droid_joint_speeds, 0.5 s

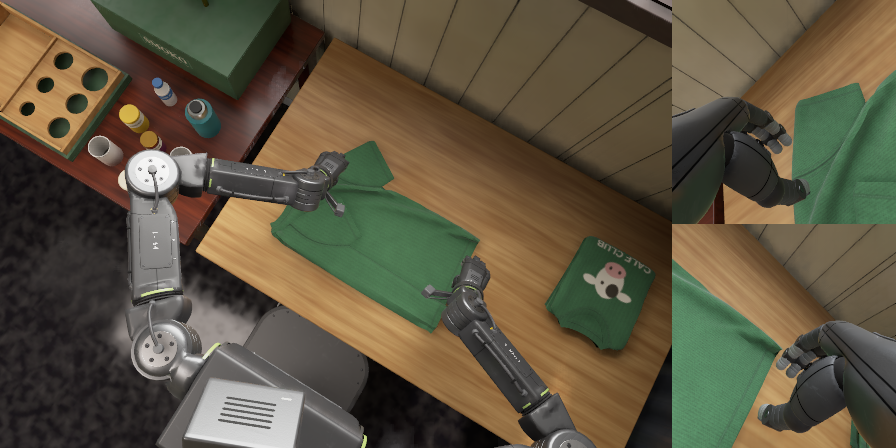R joints 82 58 -105 120 35 -62 81, 497 -206 100, 2 0 -100, 100 0 2, 38, tips 13 15 104, 17 65 105, 3 65 105, -10 65 102, -23 67 92. L joints 84 47 -105 108 40 -61 79, 549 166 102, 1 0 -100, -100 0 -1, 36, tips 13 -16 104, 18 -64 105, 3 -65 105, -11 -65 102, -23 -66 92. Torso joints 741. Base. Camera 268 2 1248, 16 9 -98, 51 -86 0

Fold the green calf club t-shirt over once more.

[-0.02, -0.26, 0.05, -0.52, 0.19, 0.19, -0.22, 0.55, 0.001, 0.000, 0.000, 0.000, -0.001, 0.000, 0.000, -0.003, -0.001, 0.000, -0.002, 0.000, 0.000, -0.002, 0.000, -0.04, -0.41, 0.04, -0.76, 0.27, 0.24, -0.34, 0.55, 0.000, 0.002, 0.000, 0.000, 0.000, 0.000, 0.000, 0.002, 0.000, 0.000, 0.000, 0.000, 0.000, 0.000, 0.000, 0.001, 0.000, 0.000, 0.000]
